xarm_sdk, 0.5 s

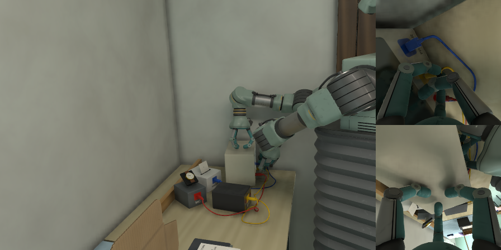R 613 -27 154, -11 20 -97, -90 40 19, 30, tips 0 -24 132, 19 11 133, -19 11 133. L 552 -112 33, 38 3 -92, -73 -60 -32, 13, tips 0 -27 98, 8 2 130, -9 2 130. Base. Camera -282 1077 625, 73 -65 -24, -68 -73 -8
right.set_servo_cartesian([613.4, -26.8, 153.5, 169.0, 7.9, -115.5])
right.set_gripper_position(178)
right.move_thumb(0.0, -24.2, 131.7)
right.move_index(19.2, 11.1, 132.7)
right.move_middle(-19.3, 11.2, 132.6)
left.set_servo_cartesian([551.9, -111.6, 33.2, -160.9, -12.1, -54.7])
left.set_gripper_position(80)
left.move_thumb(0.0, -26.7, 98.5)
left.move_index(8.2, 1.6, 129.8)
left.move_middle(-8.9, 2.2, 129.6)
base.move(0.0, 0.0, 0.0)

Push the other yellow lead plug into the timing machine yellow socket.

right.set_servo_cartesian([598.7, -37.2, 135.0, 167.6, 6.9, -116.2])
right.set_gripper_position(198)
right.move_thumb(0.0, -27.8, 138.5)
right.move_index(19.1, 11.2, 132.8)
right.move_middle(-19.2, 11.4, 132.7)
left.set_servo_cartesian([575.2, -94.2, 33.1, -158.3, -12.0, -54.7])
left.set_gripper_position(13)
left.move_thumb(0.0, -27.2, 99.2)
left.move_index(2.1, -1.1, 127.1)
left.move_middle(-4.0, -0.7, 127.9)
base.move(-0.1, 0.0, 0.0)
